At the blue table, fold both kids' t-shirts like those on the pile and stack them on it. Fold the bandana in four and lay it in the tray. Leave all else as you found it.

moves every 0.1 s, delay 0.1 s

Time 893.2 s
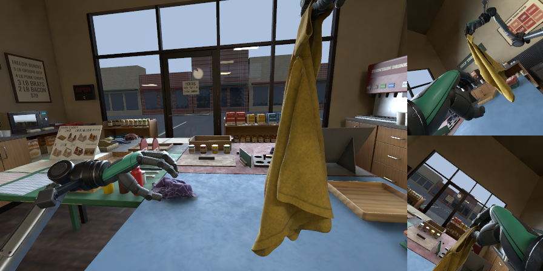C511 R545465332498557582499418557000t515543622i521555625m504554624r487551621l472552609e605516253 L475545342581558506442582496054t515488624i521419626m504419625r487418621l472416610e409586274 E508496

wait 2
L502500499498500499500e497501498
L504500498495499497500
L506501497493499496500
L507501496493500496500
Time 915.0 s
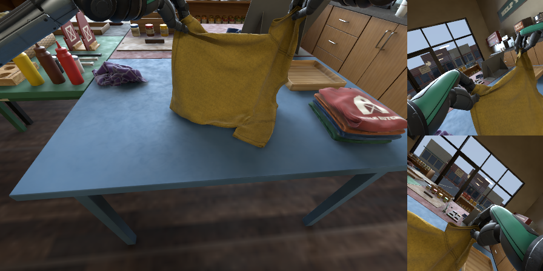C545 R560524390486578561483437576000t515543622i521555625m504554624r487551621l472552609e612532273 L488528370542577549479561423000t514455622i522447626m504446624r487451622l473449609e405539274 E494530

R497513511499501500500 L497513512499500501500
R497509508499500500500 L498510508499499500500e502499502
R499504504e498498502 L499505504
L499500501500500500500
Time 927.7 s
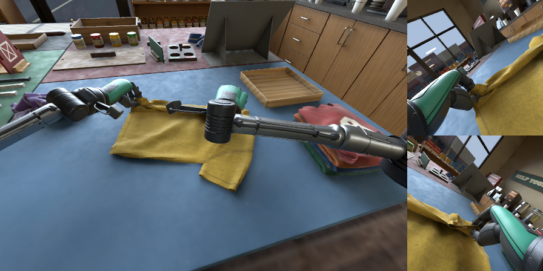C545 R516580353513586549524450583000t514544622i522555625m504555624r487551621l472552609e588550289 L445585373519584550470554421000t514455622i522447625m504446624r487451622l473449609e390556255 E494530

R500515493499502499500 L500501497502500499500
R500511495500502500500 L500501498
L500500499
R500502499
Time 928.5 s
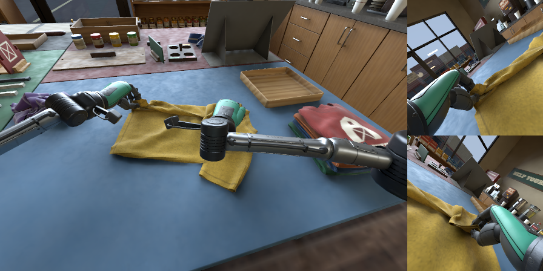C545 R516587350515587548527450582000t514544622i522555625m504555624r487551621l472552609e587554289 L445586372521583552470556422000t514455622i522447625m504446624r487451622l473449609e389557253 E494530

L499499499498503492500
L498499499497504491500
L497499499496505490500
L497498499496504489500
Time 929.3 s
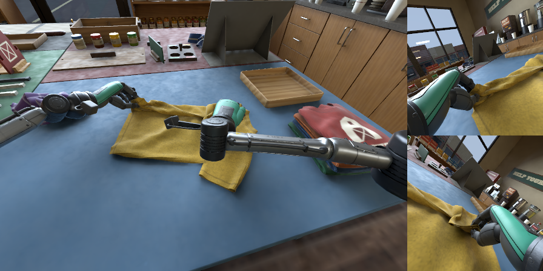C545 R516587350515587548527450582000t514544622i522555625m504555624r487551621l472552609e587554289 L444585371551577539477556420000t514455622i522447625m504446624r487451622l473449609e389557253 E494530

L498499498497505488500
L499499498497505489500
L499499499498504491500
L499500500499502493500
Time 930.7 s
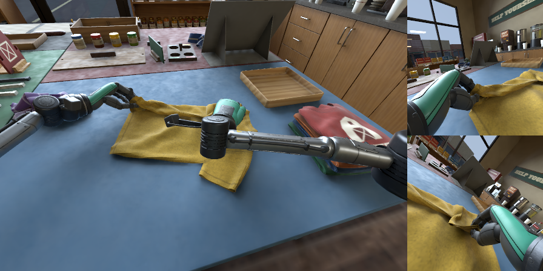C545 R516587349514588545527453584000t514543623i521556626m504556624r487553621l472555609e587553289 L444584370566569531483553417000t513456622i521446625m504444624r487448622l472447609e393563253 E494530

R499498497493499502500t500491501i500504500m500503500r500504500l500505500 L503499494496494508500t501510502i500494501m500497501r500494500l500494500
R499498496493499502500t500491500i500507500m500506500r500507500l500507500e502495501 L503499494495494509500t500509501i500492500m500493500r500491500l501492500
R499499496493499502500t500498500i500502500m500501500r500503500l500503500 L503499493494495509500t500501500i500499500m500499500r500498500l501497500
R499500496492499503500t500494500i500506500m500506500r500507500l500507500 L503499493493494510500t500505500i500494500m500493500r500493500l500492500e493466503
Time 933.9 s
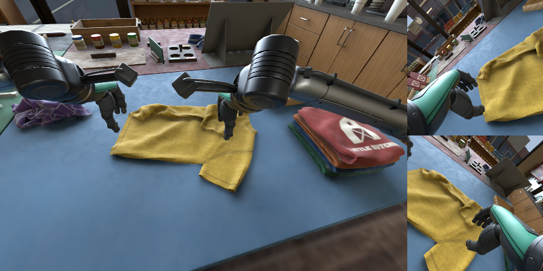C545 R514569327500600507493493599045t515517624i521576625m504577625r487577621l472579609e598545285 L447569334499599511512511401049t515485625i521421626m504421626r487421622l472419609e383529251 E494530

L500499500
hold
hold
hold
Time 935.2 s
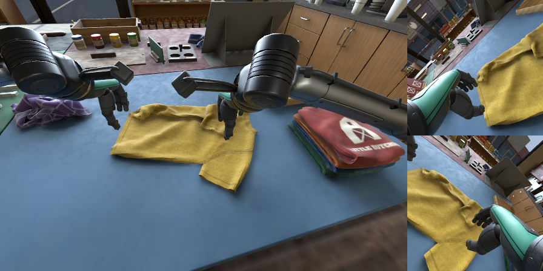C545 R514569327500600507493493600045t515517624i521576625m504577625r487577621l472579609e598545285 L447569337500599510502510401049t515485625i521421626m504421626r487421622l472419609e383529251 E494530

L501504518500517499500
L501505519500518499500
L501506519500519500500m500501500
L502506519500519500500
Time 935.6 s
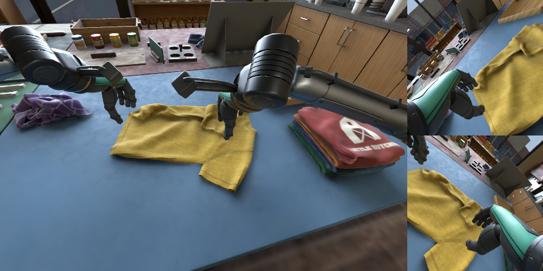C545 R514569327500600507493493600045t515517624i521576625m504577625r487577621l472579609e598545285 L448571345502600509478510403049t515485625i521421626m504421626r487421622l472419609e384531253 E494530

L501506519500519500500
L501507517500519500500
L501507515500518500500e509504512
L501507512500516499500e509504512
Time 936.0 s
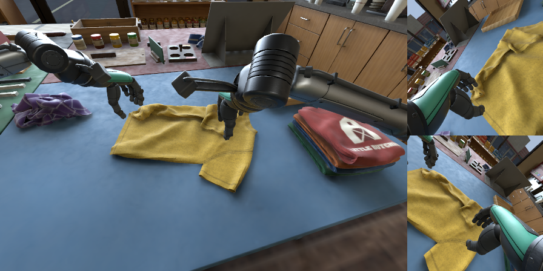C545 R514569327500600507493493600045t515517624i521576625m504577625r487577621l472579609e598545285 L448574353504600507452509413049t515485625i521421626m504422626r487421622l472419609e387533258 E494530

L500506510501514500500
L500508508501513500500
L500509506500512500500
L501511505500512500500
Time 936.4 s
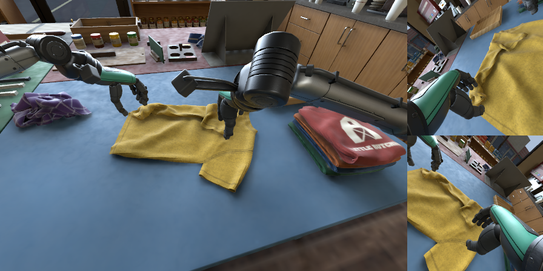C545 R514568326500600507493493600045t515517624i521576625m504577625r487577621l472579609e598544285 L449577357506600507434509425049t515485625i521421626m504422626r487421622l472419609e391535262 E494530

L501512505500512500500
L500513505500512501500
L500512504500511501500
L500511504500509500500
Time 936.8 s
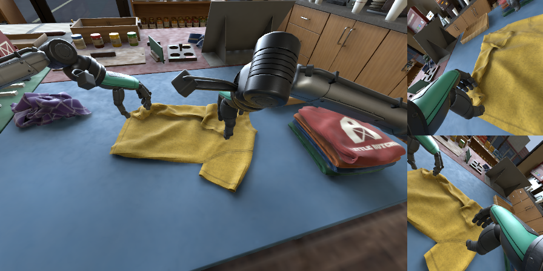C545 R514568326500600507493493600045t515517624i521576625m504577625r487577621l472579609e598544285 L449582359506600505422508438049t515485625i521421626m504422626r487421622l472419609e395539266 E494530

L500511503499508500500
L501509502500507500500
L501506501500504501500
L500503500500502501500
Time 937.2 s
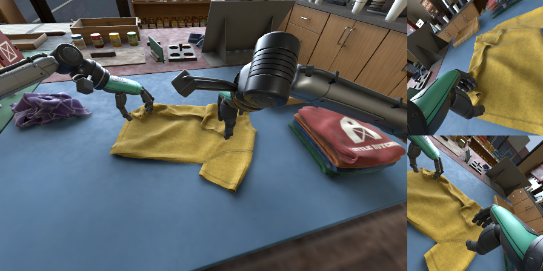C545 R514568326500600507493493600045t515517624i521576625m504577625r487577621l472579609e598544285 L449587361507600504415508449049t515485625i521421626m504422626r487421622l472419609e399542269 E494530

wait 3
L500500500
hold
L500501500
hold
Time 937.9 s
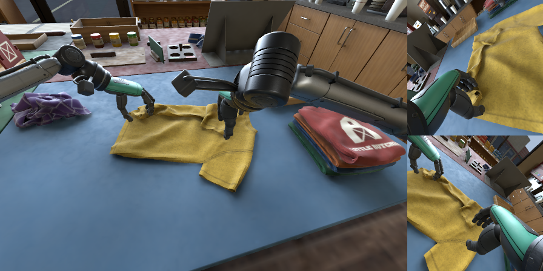C545 R514568326500600507493493600045t515517624i521576625m504577625r487577621l472579609e598544285 L449588361506600504414507450049t515485625i521421626m504422626r487421622l472419609e400542270 E494530

hold
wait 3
Lt500498500i500501500m500501500r500505500l500505500
Lt501494499i500503499m500502499r500507500l500507500
Lt500498500i500502500m500503500r500502500l500501500
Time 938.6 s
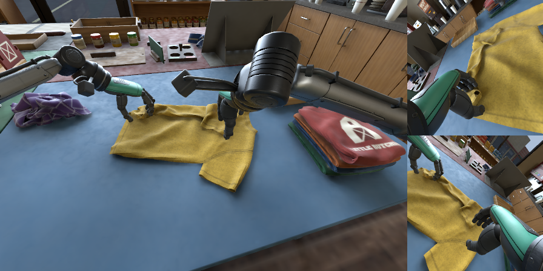C545 R514568326500600507493493600045t515517624i521576625m504577625r487577621l472579609e598544285 L449588361506600504414507450048t515485625i521422625m504422626r487423622l472421609e400542270 E494530

Lt500496500i500502500m500502500r500504500l500503500
L499500500t500493499i500504500m500502500l500503500
Lt500497500m500504500r500502500l500502500
Lt500496500i500502500m500502500r500503500l500503500
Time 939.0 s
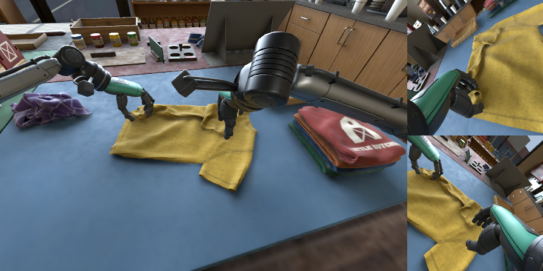C545 R514568326500600507493493600045t515517624i521576625m504577625r487577621l472579609e598544285 L449588361506600504414507450038t515478624i521426625m504425625r487428622l472426609e400542270 E494530

Lt500502500i500501500m500502500r500499500l500499500
L499499500t500501500i500499500r500503500l500504500
Lt500496499i500502500m500502500r500503500
L499500500t500498500m500502500l501502500
L499500500t500496500i500504500m500505500r500503500l501503500
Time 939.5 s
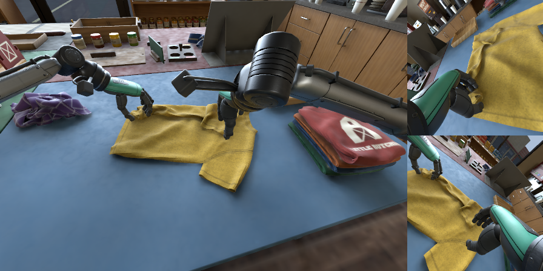C545 R514568326500600507493493600045t515517624i521576625m504577625r487577621l472579609e598544285 L448588361506600504414507450036t515478624i521427625m504427625r487430622l472429610e400542270 E494530

L498500500t500497501i500504500m500505500r500505500l500505500
Li500504500m500505500
Lt500496500i500508500m500505500r500506500l500505500
L499500500t500495500i500504500m500505500l500504500
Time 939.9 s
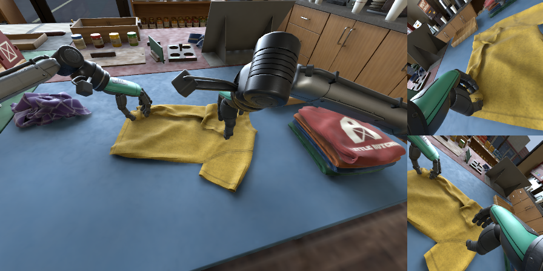C545 R514568326500600507493493600045t515517624i521576625m504577625r487577621l472579609e598544285 L448588361506600504414507450026t515473625i521432625m504433625r487435622l472433610e400542270 E494530

Lt500495500i500505500m500505500r500506500l500506500
L499500500t500496500i500504500m500505500
Lt500495500i500504500m500505500
Li500505500m500504500
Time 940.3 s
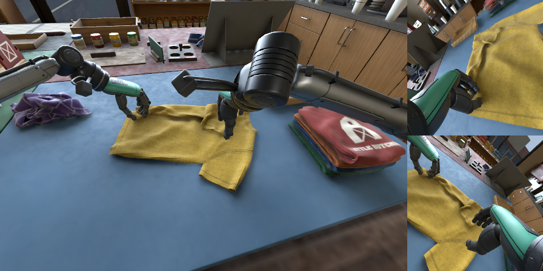C545 R514568326500600507493493600045t515517624i521576625m504577625r487577621l472579609e598544285 L447588361506600504414507450015t515468625i521438625m504438625r487441622l472439610e400542270 E494530

L500499499t500495498i500502499m500501499r500503499l500503500
Lt501489497i500505499m500503499r500505499l500504500
Lt501486495i500507498m500504498l500504500
Lr500503500
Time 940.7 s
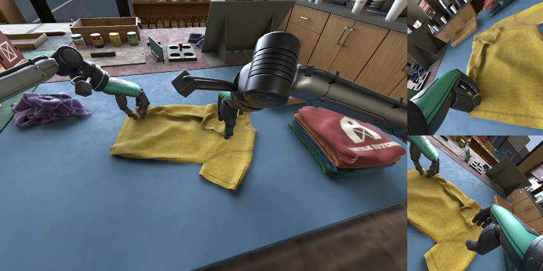C545 R514568326500600507493493600045t515517624i521576625m504577625r487577621l472579609e598544285 L447588361506600504414507450005t516462623i521442625m504442625r487444621l472442610e400542270 E494530

hold
hold
Ll501501500
Lt501492497m500503499
hold
hold
Li499506498r500501500
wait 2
L498498499
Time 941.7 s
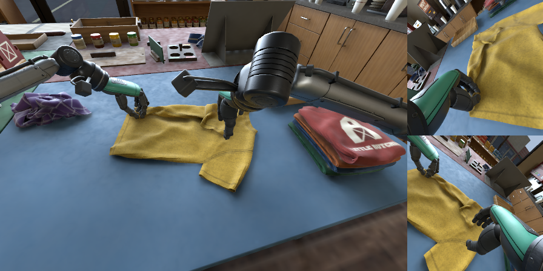C545 R514568326500600507493493600045t515517624i521576625m504577625r487577621l472579609e598544285 L447588361506600504414507450000t515458622i521443625m504444624r487447622l473445610e400542270 E494530

L497496499
L497494498
L496494497
L495495496
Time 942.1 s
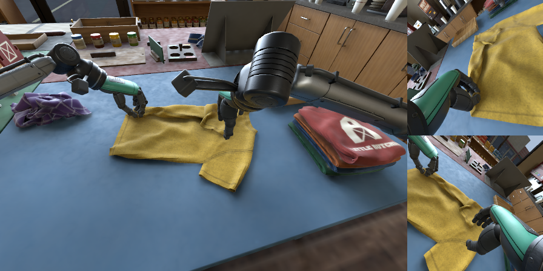C545 R514568326500600507493493600045t515517624i521576625m504577625r487577621l472579609e598544285 L446586360506600504414507450000t515458622i521443625m504444624r487447622l473445610e399542269 E494530

L495496496
L495498496500500499500
L495500496500499499500e494497495
L494501495500498499500
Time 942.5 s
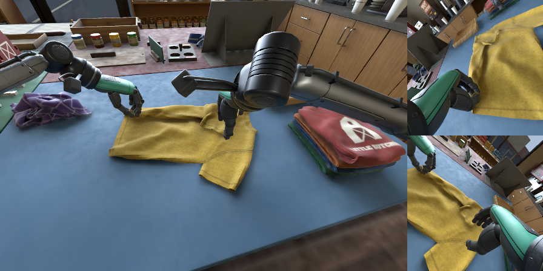C545 R514568326500600507493493600045t515517624i521576625m504577625r487577621l472579609e598544285 L444585359507600504414508450000t515458622i521443625m504444624r487448622l473445610e397541267 E494530

L493500495501498498500
L493501495501498498500
L493502495501498498500
L493502495502498498500
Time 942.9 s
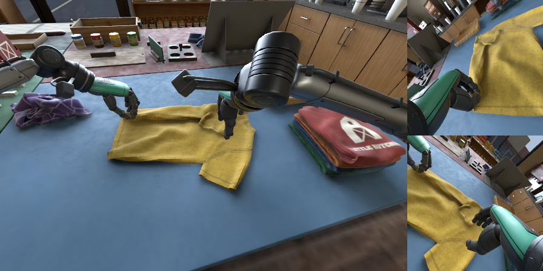C545 R514568326500600507493493600045t515517624i521576625m504577625r487577621l472579609e598544285 L441586357509599505416510447000t515458622i521443625m504444624r487448622l473445610e394541264 E494530

L493501496502498498500
L495501497501498498500
L497501498500498499500
L499501498500499499500
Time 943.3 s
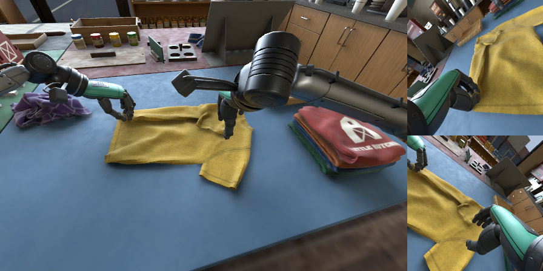C545 R514568326500600507493493600045t515517624i521576625m504577625r487577621l472579609e598544285 L439587355511599508418514445000t515458622i521443625m504444624r487448622l473445610e391542261 E494530

L499500499
hold
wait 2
L500499500500500501500
L500500500499499502500
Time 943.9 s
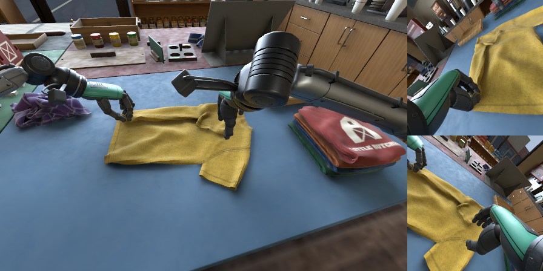C545 R514568326500600507493493600045t515517624i521576625m504577625r487577621l472579609e598544285 L439587355512599508418514445000t515458622i521443625m504444624r487448622l473445610e390542260 E494530

L499500499499499502500t501496499i500504499m500501500r500498500l499498500
L498500499499499502500t500503501i500499500m500497501r500494500l499495500
L498500499498499503500t500511502i500493500m500492501r500489500l500490500
L498500498498499503500t500508501i500497500m500496500r500494500l500494500
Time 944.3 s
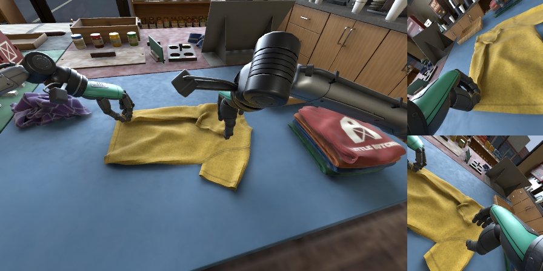C545 R514568326500600507493493600045t515517624i521576625m504577625r487577621l472579609e598544285 L438587355509599507418511444001t515459623i521443625m504444625r487445622l472444609e390542260 E494530

L497500498498498503500t500512501i500492500m500493500r500492500l500491500
L496499498498498503500t500504500i500498500m500498500r500498500l500497500
L496499498498498503500t500507500i500493500m500493500r500493500l500493500
L494500498498498503500t500502500i500498500m500498500r500497500l500498500
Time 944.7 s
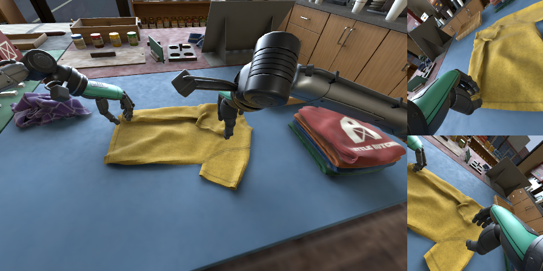C545 R514568326500600507493493600045t515517624i521576625m504577625r487577621l472579609e598544285 L437587354505600503419506441019t515470624i521436625m504436625r487436622l472434610e390541260 E494530

L492500497498498503500t500507500i500493500m500493500r500492500l500493500
L490499496498497503500t500503500i500498500m500498500r500498500l500497500
L490499496498496503500t500508500i500493500m500493500r500493500l500492500
L490499496498496502500t500503500i500498500m500498500r500498500l500498500
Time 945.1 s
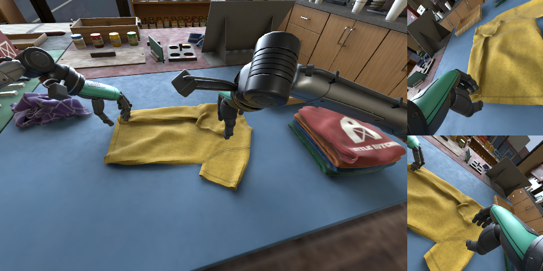C545 R514568326500600507493493600045t515517624i521576625m504577625r487577621l472579609e598544285 L433587353500600501421501438030t515476624i521431625m504430625r487430622l472428610e389539260 E494530

L492499496498496502500t500506500i500494500m500494500r500494500l501494499
L493499495499496502500t500502500i500498500m500498500r500498500l501498499
L495496494499495501500t500504500i500496500m500496500r500496500l500496500
L497493492500494500500
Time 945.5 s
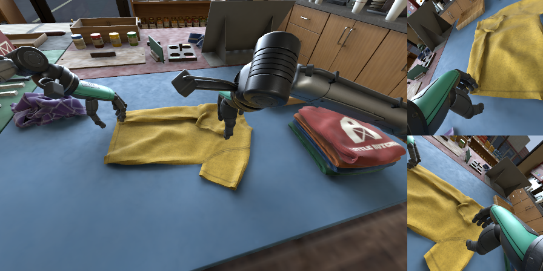C545 R514568326500600507493493600045t515517624i521576625m504577625r487577621l472579609e598544285 L430587351497600498425497434041t515481624i521425625m504425625r487425622l473423609e388538258 E494530

L499489490501494499500
L499486488501493499500e490491486
L500483486501492499500
L501483485501492499500i500499500
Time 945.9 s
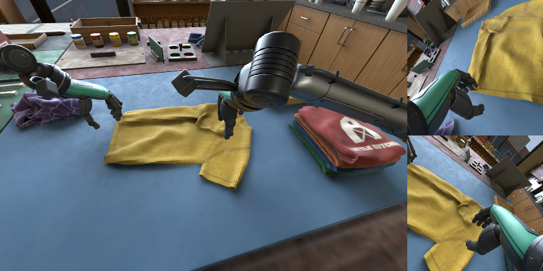C545 R514568326500600507493493600045t515517624i521576625m504577625r487577621l472579609e598544285 L429583347498600499432498427045t515483624i521423625m504423625r487423622l472421609e384536253 E494530

L502486484501493499500
L502488484501493499500
L504490483501493499500
L506493482501493499500
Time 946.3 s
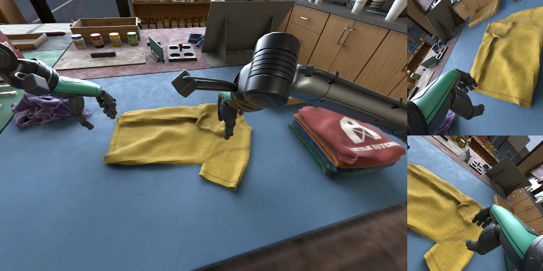C545 R514569326500600507493493600045t515517624i521576625m504577625r487577621l472579609e598544285 L430577341500600501441500420046t515483624i521423625m504423625r487423622l472421609e380534245 E494530

L509494480501493499500
L512495478501493499500
L513495477502494499500
L514495477502494499500
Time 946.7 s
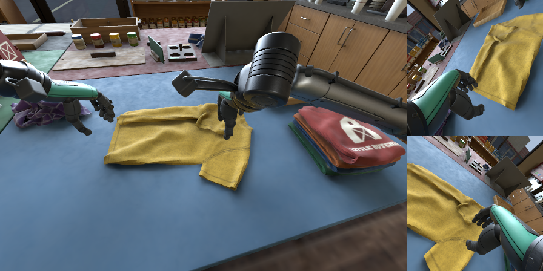C545 R514569326500600507493493600045t515517624i521576625m504577625r487577621l472579609e598544285 L433574332501600503449503414046t515483624i521423625m504423625r487423622l472421609e377533238 E494530

L514496479501494499500
L513497482501495499500
L510498486501496499500
L508499489501497499500
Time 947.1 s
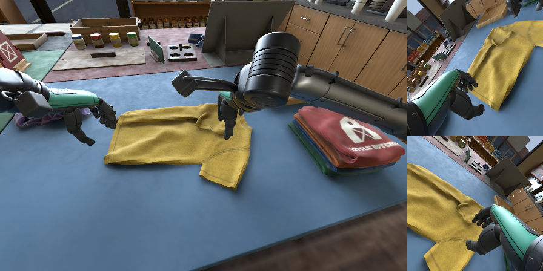C545 R514569326500600507493493600045t515517624i521576625m504577625r487577621l472579609e598544285 L439573324502600506457506410046t515483624i521423625m504423625r487423622l472421609e375533233 E494530

L504499493
hold
hold
hold
